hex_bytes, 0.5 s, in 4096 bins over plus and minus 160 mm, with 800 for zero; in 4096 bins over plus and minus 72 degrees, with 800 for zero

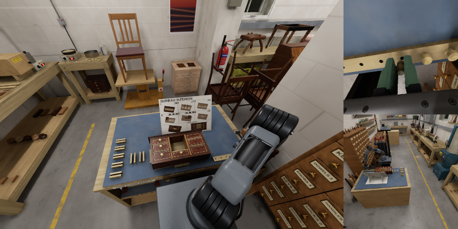R 459 743 381, 0 100 -1, 98 0 18, 15. Base. Head -11 44. Camera 1562, 0 70 71, 100 0 0

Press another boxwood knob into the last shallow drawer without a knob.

A28431521800800800FFF800800800800800
